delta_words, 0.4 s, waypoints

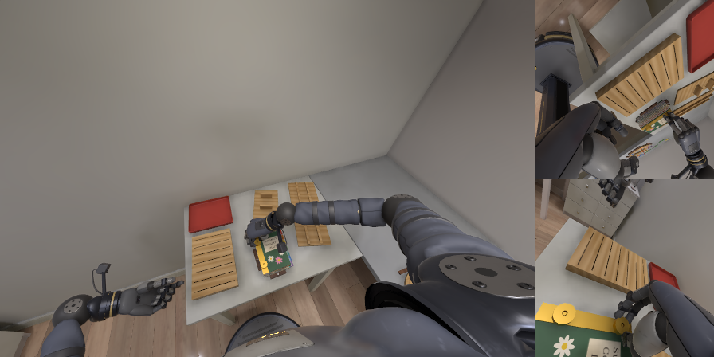R -43 699 295, 0 100 0, -100 0 1, 10, tips 1 34 122, 25 57 124, 5 60 125, -10 43 56, -22 42 51. L -284 619 137, 93 -17 31, -16 -99 -6, 19, tips 15 -23 124, 15 -71 125, 7 -43 74, -10 -40 66, -21 -39 59. Base. Camera 771, 0 74 68, 100 0 0

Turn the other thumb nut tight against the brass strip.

R down 1 near 1 tipaway 0 open 4t500498500i499503500m500503500r500500500l501499500 L right 0 close 1t500500500i500500500m500500500r500500500l500500500 B500500500
